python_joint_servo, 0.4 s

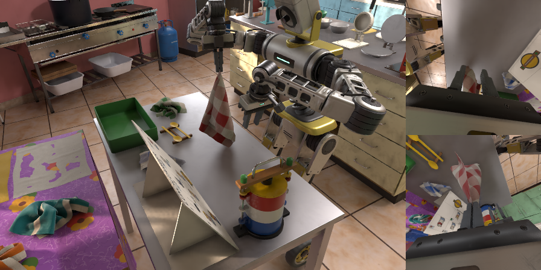R joints 99 32 -60 110 106 -99 15, 371 -52 335, 12 33 -94, -93 36 1, 2. L joints 93 56 -78 122 105 -87 -23, 363 153 205, 0 -26 -97, 100 -1 0, 35. Torso joints 431. Base. Camera 904 879 757, -36 -75 -56, -89 46 -4
right.servo_j([1.721, 0.564, -1.046, 1.918, 1.844, -1.731, 0.255])
right.gripper.move(0.002)
left.servo_j([1.624, 0.974, -1.366, 2.122, 1.827, -1.526, -0.407])
left.gripper.move(0.035)
torso.move(0.431)
base.move(0.000, 0.000, 0.000)

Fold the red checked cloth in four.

right.servo_j([1.726, 0.553, -1.040, 1.907, 1.834, -1.719, 0.252])
right.gripper.move(0.001)
